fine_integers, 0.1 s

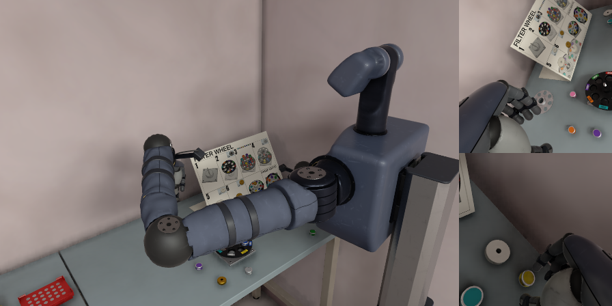R 399 -328 40, 0 1 -100, 12 -99 -1, 21, tips 15 22 125, 15 72 126, 6 43 74, -10 40 66, -21 39 60. L 490 280 322, 0 0 -100, -64 77 0, 42, tips 15 -18 125, 21 -75 125, 4 -75 125, -12 -76 122, -27 -78 109. Camera -285 844 891, 63 -65 -42, -72 -69 -3
39914,-32753,4005,-31307,-1860,-48,2111,1500,2173,12461,1475,7227,12565,643,4341,7392,-990,4003,6600,-2140,3938,5982,48981,27976,32169,-10707,29525,29,4229,1501,-1802,12455,2100,-7535,12509,408,-7528,12481,-1245,-7575,12167,-2745,-7785,10877

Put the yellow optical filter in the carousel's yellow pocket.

39848,-34140,3731,-31400,-1470,-17,2133,1468,2133,12462,1456,7207,12563,636,4367,7390,-993,3996,6592,-2099,3943,5952,48954,28033,32151,-10708,29522,30,4209,1467,-1798,12370,2098,-7551,12511,408,-7543,12486,-1247,-7560,12164,-2739,-7773,10878
